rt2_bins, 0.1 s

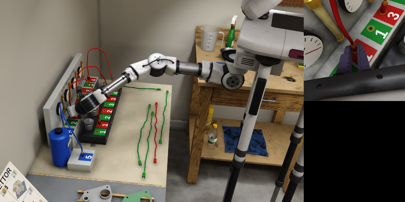R 930 308 110, 65 -38 -66, -51 -86 -1, 12. Base. Camera 166 1473 1087, 25 -80 -55, -94 -33 5

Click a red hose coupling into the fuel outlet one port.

0 129 127 125 128 128 128 255 128 128 128
